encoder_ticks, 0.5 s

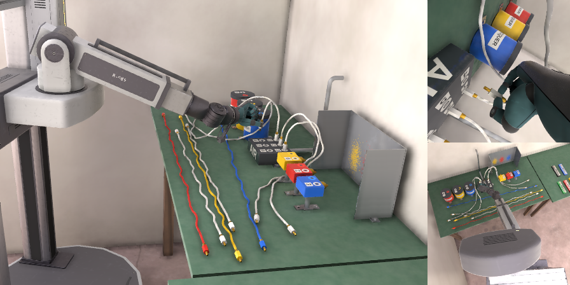R joints -15 66 65 107 -33 161, 704 267 916, 96 16 -23, -16 99 0, 0, tips 17 37 105, 19 57 103, 7 32 70, -8 29 64, -17 31 56. Torso joints 696. Base. Camera 701 -1433 1518, -10 92 -38, 99 13 5
1882,2802,65,3271,1667,3874,0,17,37,105,19,57,103,7,32,70,-8,29,64,-17,31,56,696,0,0,2048

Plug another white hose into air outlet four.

1881,2787,82,3289,1674,3863,0,19,54,93,22,44,94,7,32,70,-8,29,64,-17,31,57,696,0,0,2048
